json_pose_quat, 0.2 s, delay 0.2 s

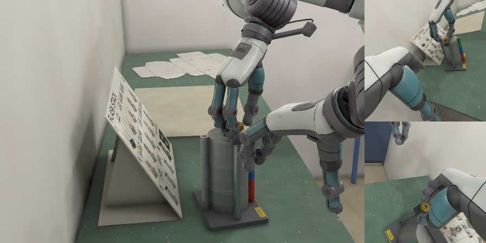R 590 214 248, 1 -2 -100, 77 64 0, 32, tips 21 32 153, 34 84 154, 9 85 154. L 551 501 262, 3 -23 -97, -66 73 -19, 119, tips 22 14 152, 30 -130 154, 6 -130 154. Base. Camera 734 1163 620, -3 -93 -36, -100 4 -4
{"right": {"position": [0.590, 0.214, 0.248], "rotation": [0.010, 0.426, 0.905, -0.006], "gripper": 0.032, "thumb": [0.021, 0.032, 0.153], "index": [0.034, 0.084, 0.154], "middle": [0.009, 0.085, 0.154]}, "left": {"position": [0.551, 0.501, 0.262], "rotation": [0.027, 0.351, -0.929, 0.112], "gripper": 0.119, "thumb": [0.022, 0.014, 0.152], "index": [0.030, -0.130, 0.154], "middle": [0.006, -0.130, 0.154]}, "base": [0.000, 0.000, 0.000]}

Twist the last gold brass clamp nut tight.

{"right": {"position": [0.592, 0.214, 0.248], "rotation": [0.004, 0.157, 0.988, -0.002], "middle": [0.009, 0.085, 0.155]}}
